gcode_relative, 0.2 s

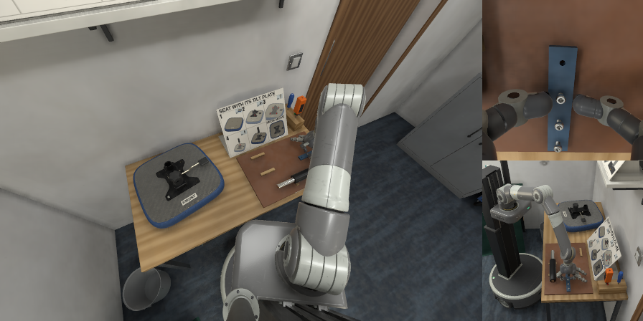R 664 -177 33, 3 2 -100, 86 51 3, 20, tips 0 -22 158, 30 125 157, 0 20 160, -30 122 160. Base. Head 5 57. Camera 9 163 931, 54 5 -84, 9 -100 0

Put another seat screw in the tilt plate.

G91 G1 X0.0 Y0.0 Z0.0 A0.0 B0.0 C0.0 S11.1
M100 (thumb) 0.0 5.6 0.1
M100 (middle) 0.0 -5.1 0.1
M100 (ring) 0.0 -1.1 1.0
